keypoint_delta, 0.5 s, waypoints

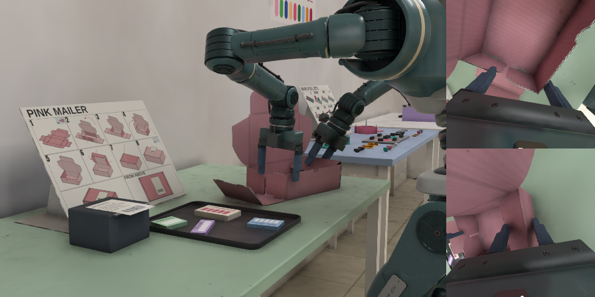R 278 260 1526, -50 86 6, 70 37 61, 49. L 149 257 1355, -6 100 5, 79 8 -60, 98. Base. Camera 326, 0 14 99, 100 1 0

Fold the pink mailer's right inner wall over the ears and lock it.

R479520457534519581535471580 L497509500505495495512506490 B500500500
